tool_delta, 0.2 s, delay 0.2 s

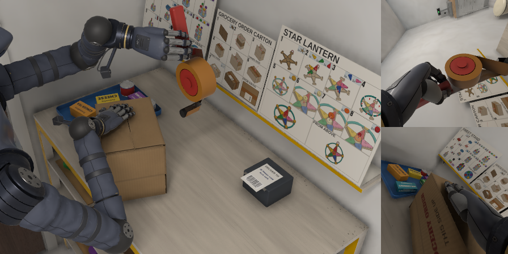R -253 1008 1229, 12 94 32, 35 -34 87, 30, tips 55 104 74, 27 143 97, 4 154 101, -18 145 97, -40 123 85. L -14 636 1109, 81 34 48, -56 18 81, 15, tips 16 -30 124, 19 -61 125, 4 -60 125, -13 -58 122, -28 -56 108. Base. Camera 1993, 0 62 78, 100 0 0

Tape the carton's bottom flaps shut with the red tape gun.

R482518512503500500485t500500500i500496504m498494507r500498503l500500500 L499500499500500500485t501461481i501523490m500509496r501505498l501502499 B475500500
